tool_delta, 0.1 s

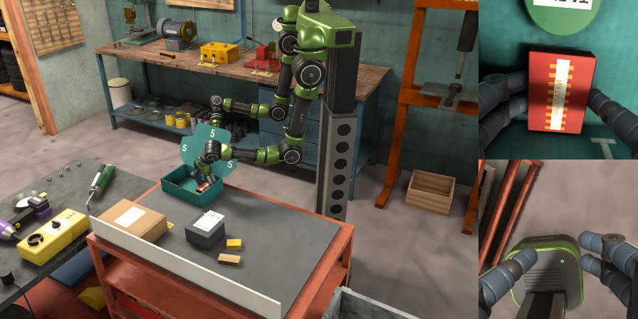R -174 1111 2005, -7 99 -10, -2 10 99, 36, tips 0 -27 146, 12 26 146, -12 26 147. L -211 1115 1603, 0 100 0, -80 0 60, 46, tips 0 32 145, 12 -32 146, -12 -32 146. Base. Camera 1968, -2 52 86, 100 4 0

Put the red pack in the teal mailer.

R500500500500500500501t500499500i500500500m500500500 L500500500500500500505t500503500i500496500m500496500 B500500500
